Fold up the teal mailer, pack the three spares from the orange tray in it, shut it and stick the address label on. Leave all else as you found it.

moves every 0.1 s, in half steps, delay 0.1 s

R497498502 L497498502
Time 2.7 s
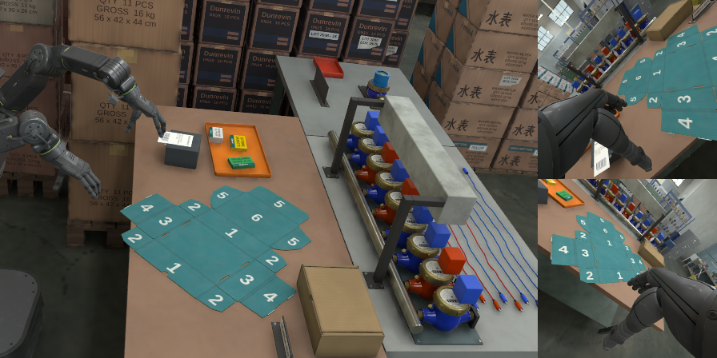C534 R418752574500600500600500505081t513490603i518589604m503590605r489590602l476588586e329733545 L448752655500600500400500495081t513510603i518411604m503410605r489410602l476412586e365727698

Rt500499500i500502500
Rt500493497i500508496m500505498r500502499
Rt500486493i500514492m500511494r500508496l500504497
Rt499484489i500518488m500516489r500512493l499510493
Rt500487490i500515490m500515489r500517488l498515486
Rt500492492i500510490m500511491l498513488
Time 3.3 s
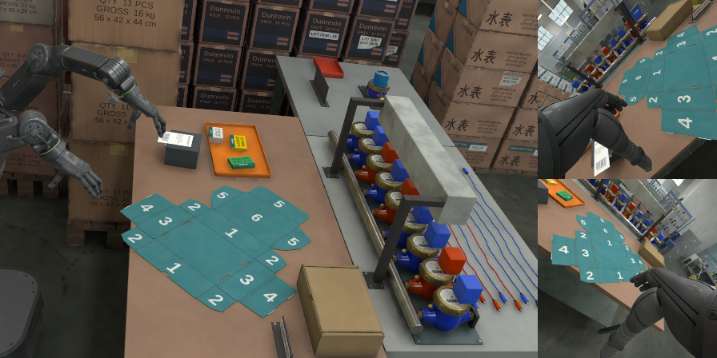C534 R418752574500600500600500505081t512477597i518600599m503600599r489597598l476591584e329733545 L448752655500600500400500495081t513510603i518411604m503410605r489410602l476412586e365727698

Rr500509493
Ri500503495m500502498
Ri500502498l499503496
Rr500500499 Lt500501500i500498500
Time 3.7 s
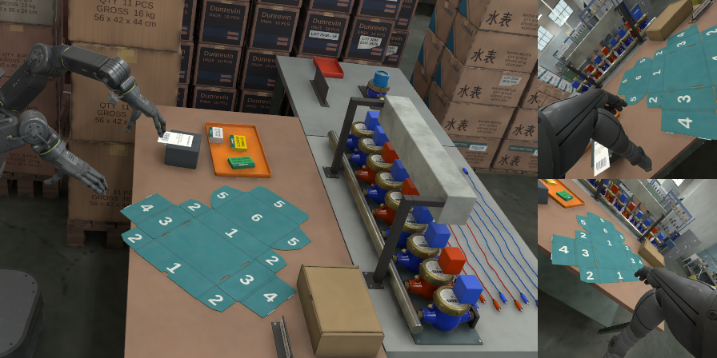C534 R418752574500600500600500505081t512469589i518609590m503611591r489611588l474603572e329733545 L448752655500600500400500495081t513510603i518411604m503410605r489410602l476412586e365727698

Lt500507497i500492496m500495498r500498499
Lt500514493i500488493m500490494r500492496l500496497
Lt499517489i500483489m500483488r500486492l499491493
Lt500514489i500485489m500487491r500485490l498485486
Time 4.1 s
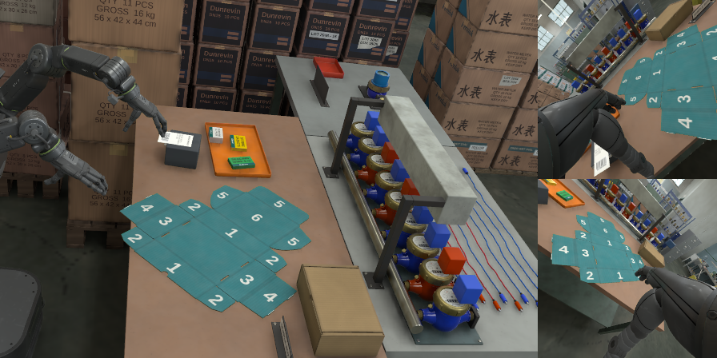C534 R418752574500600500600500505081t512469589i518610590m503611591r489611587l474604571e329733545 L448752655500600500400500495081t513520599i518404601m503403601r489405600l477411585e365727698

Lt500507493i500489491m500491493l498487488
Lt500503496m500494496r500494495
Li500497496r500495496
Ri500499501m500499501r500500501l501500501 Li500501500m501500500r500499499
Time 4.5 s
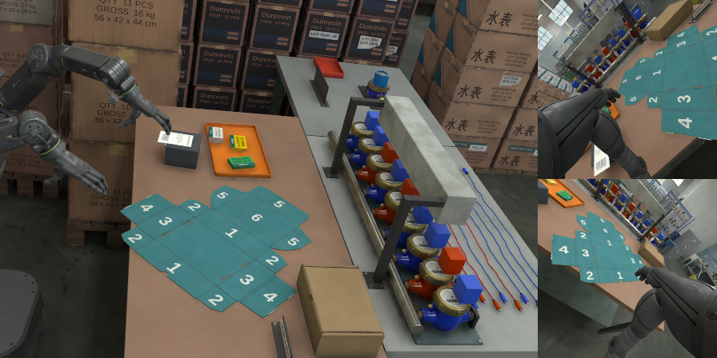C534 R418752574500600500600500505081t512469589i518610590m503611591r489611587l474604571e329733545 L448752655500600500400500495081t512530590i518391591m503390592r489391590l475398574e365727698

Rt500505505i500493505m500494505r500494505l502494506 Lt500495505i500510507m500508506r500509506l501506506
Rt500510509i500488509m500488509r500488509l502490510 Lt500490508i500512509m500513509r500513509l502511510
Rt500511509i500488509m500488509r500488509l501491509 Lt500489509i500512509m500513509r500513509l501511509
Ri500488508m500488508r500488508l501491508 Lt500492506i500512508m500512508r500512507l501510507
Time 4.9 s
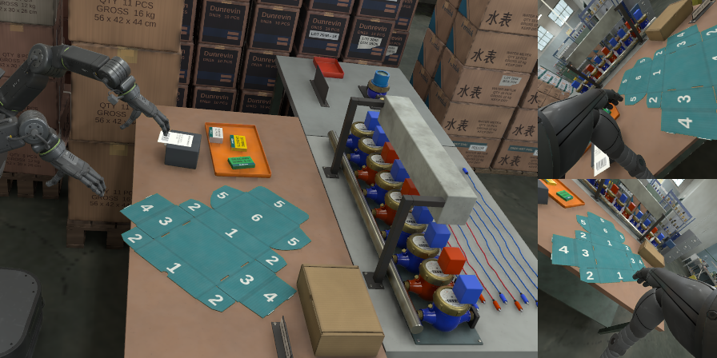C534 R418752574500600500600500505081t512476595i518602596m503602598r489603594l476597579e329733545 L448752655500600500400500495081t512524595i518400598m503399599r489400596l476406581e365727698

Rt500505502i500488507m500488506r500488507l500490507 Lt500495503i500513506m500512505r500512505l500510506
Rt500505502i500487505m500488504r500488504l500490506 Lt500495502i500515504m500513503r500512502l500508505
Rt500506503i500487503m500488502r500488502l500490505 Lt500492504i500511502m500512501r500511501l500506503
Rt500508504i500491501m500490501r500489500l501494503 Lt500492503m500511500r500510500l500504502
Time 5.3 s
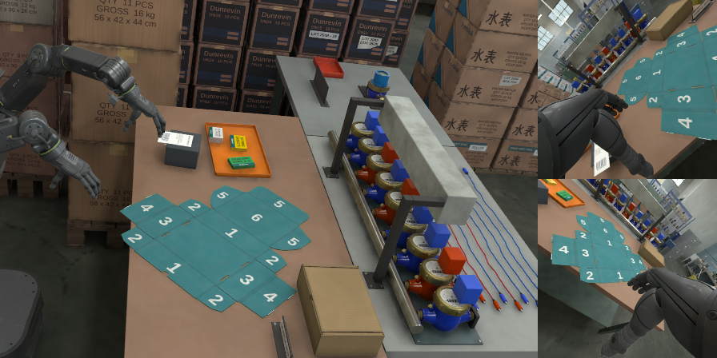C534 R418752574500600500600500505081t512484600i517586605m503587605r489588602l476585587e329733545 L448752655500600500400500495081t512516601i518417605m504415605r489415602l476417589e365727698

Rt500507503i500495500m500495500r500495500l500498501 Lt500490503i500504500m500505500r500505500l500504502
Rt500509503i500495500m500495500r500495500l500498501 Lt500489502i500504500m500504500r500504500l500502501
Rt500510502m500495500r500496500l500497502
Rm500496500 Lt500494500
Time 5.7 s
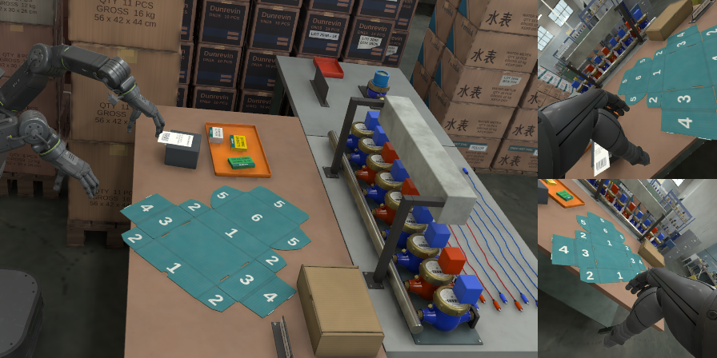C534 R418752574500600500600500505072t512493604i517577605m503579605r489579602l476580590e329733545 L448752655500600500400500495068t512503604i517423606m504423605r489423602l477422591e365727698

Lt500495500
Rt500503500 Lt500498500i500501500m500501500
Lt501491501i500505500m500503500
Rt500502499 Lt500497500i500501500m500501500
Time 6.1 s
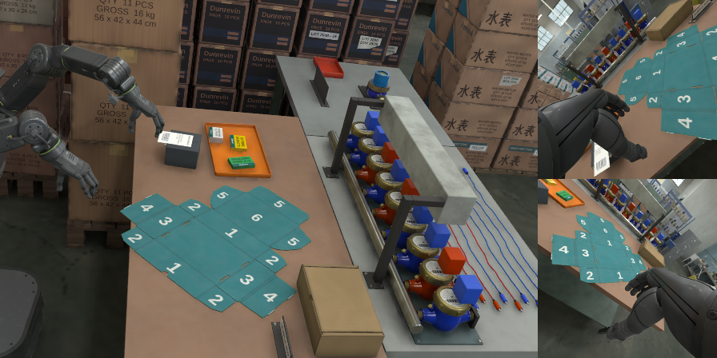C534 R418752574500600500600500505063t512500605i517576605m503576605r489576602l477577591e329733545 L448752655500600500400500495061t512498605i517425606m504425605r489424602l477422591e365727698

Rt500502499 Lt500501500i500499500m500499500
Rt500502500i500498500m500499500 Lt500503499
Rt501508501i500495500m500497500
Rt500501500i500501500m500501500
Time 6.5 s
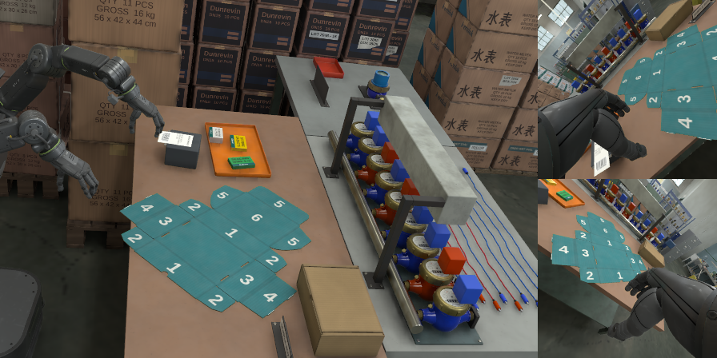C534 R418752574500600500600500505060t512503605i517575605m503575605r489576602l477577591e329733545 L448752655500600500400500495059t513496604i517425606m504424605r489424602l477422591e365727698

Rt500499500i500502500m500501500
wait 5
R498498504
L496498505
hold
